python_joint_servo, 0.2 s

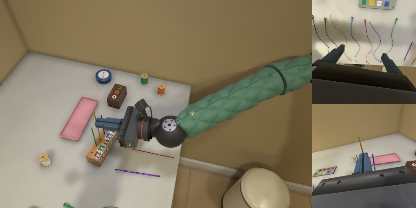R joints -49 106 43 126 4 -36 97, 788 -388 157, 97 18 -17, 18 -98 0, 2. L joints 103 26 -85 106 104 -97 81, 680 -41 184, 0 0 -100, 0 -100 0, 110. Torso joints 461. Camera 539 -90 753, 17 -58 -80, -93 -37 7
right.servo_j([-0.859, 1.851, 0.745, 2.201, 0.062, -0.637, 1.701])
right.gripper.move(0.002)
left.servo_j([1.795, 0.452, -1.478, 1.845, 1.812, -1.695, 1.418])
left.gripper.move(0.110)
torso.move(0.461)

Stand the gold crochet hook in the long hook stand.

right.servo_j([-0.867, 1.854, 0.738, 2.199, 0.037, -0.638, 1.722])
right.gripper.move(0.000)
